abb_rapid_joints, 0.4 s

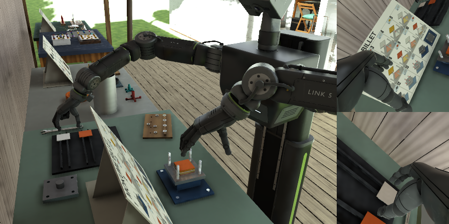R joints 103 60 -120 79 76 -43 42, 618 -426 73, -2 0 -100, 97 -23 -2, 56, tips 13 5 105, 20 73 106, 5 74 105, -8 34 55, -18 33 50. L joints 129 67 -114 122 100 -58 14, 458 199 243, 0 0 -100, -77 64 0, 81, tips 13 10 103, 18 -89 104, 3 -90 105, -11 -90 102, -24 -88 86. Torso joints 690. Base. Camera 854 658 619, -49 -76 -42, -84 54 0
T_ROB_R: MoveAbsJ [102.8,59.9,-120.4,78.6,75.9,-42.6,42.2], vmax, fine, tool0;
T_ROB_R: g_MoveTo 55.7;
T_ROB_R: Set_thumb [12.7,5.2,104.9];
T_ROB_R: Set_index [19.6,73.3,105.7];
T_ROB_R: Set_middle [5.0,73.7,105.1];
T_ROB_R: Set_ring [-8.2,33.7,55.3];
T_ROB_R: Set_little [-18.2,33.1,49.9];
T_ROB_L: MoveAbsJ [129.5,67.3,-113.5,121.7,100.4,-57.5,14.5], vmax, fine, tool0;
T_ROB_L: g_MoveTo 80.6;
T_ROB_L: Set_thumb [12.6,10.3,103.3];
T_ROB_L: Set_index [17.7,-89.1,104.2];
T_ROB_L: Set_middle [3.4,-89.5,105.2];
T_ROB_L: Set_ring [-10.5,-90.1,102.1];
T_ROB_L: Set_little [-23.7,-87.9,85.7];
Set_torso [689.7];
Set_base [0.0,0.0,0.0];

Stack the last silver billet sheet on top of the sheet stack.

T_ROB_R: MoveAbsJ [96.9,56.1,-118.6,67.0,82.2,-37.5,33.7], vmax, fine, tool0;
T_ROB_R: g_MoveTo 55.9;
T_ROB_R: Set_thumb [12.8,5.5,104.9];
T_ROB_R: Set_index [19.6,72.6,105.7];
T_ROB_R: Set_middle [4.9,73.9,105.2];
T_ROB_R: Set_ring [-8.3,33.6,55.3];
T_ROB_R: Set_little [-18.1,33.2,49.9];
T_ROB_L: MoveAbsJ [129.5,67.4,-113.5,121.8,100.5,-57.6,14.5], vmax, fine, tool0;
Set_base [0.0,0.1,0.0];
